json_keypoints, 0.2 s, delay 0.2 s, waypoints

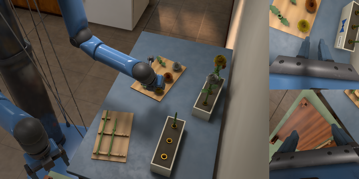R 441 -216 210, 7 0 -100, 20 98 2, 94. L 440 375 137, 1 57 -82, 93 30 22, 27. Base. Camera 905 -324 1048, -44 50 -75, 75 66 0
{"right": {"points": [432.6, -216.3, 329.5, 429.7, -272.0, 208.9, 452.2, -160.2, 210.7]}, "left": {"points": [438.3, 306.6, 235.4, 461.4, 382.2, 142.1, 418.0, 368.3, 131.8]}, "base": [0.0, 0.0, 0.000]}

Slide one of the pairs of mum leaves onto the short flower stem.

{"right": {"points": [433.0, -215.8, 329.8, 430.1, -271.6, 209.3, 452.6, -159.9, 210.9]}, "left": {"points": [368.9, 410.1, 220.5, 380.1, 463.9, 111.1, 344.7, 431.3, 102.4]}, "base": [0.3, -0.3, -0.001]}
